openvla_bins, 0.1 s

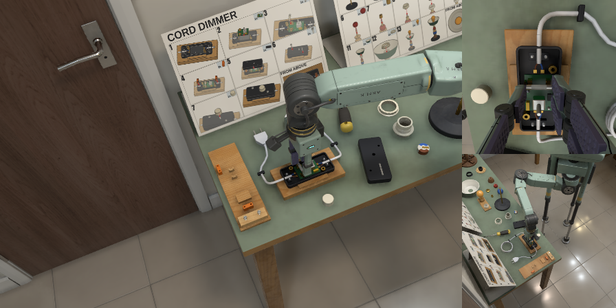R 178 23 1076, 15 57 81, -34 -73 59, 31. Base. Camera 966, -15 -58 -80

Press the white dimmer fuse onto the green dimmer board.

128 129 129 128 128 128 42 128 128 128
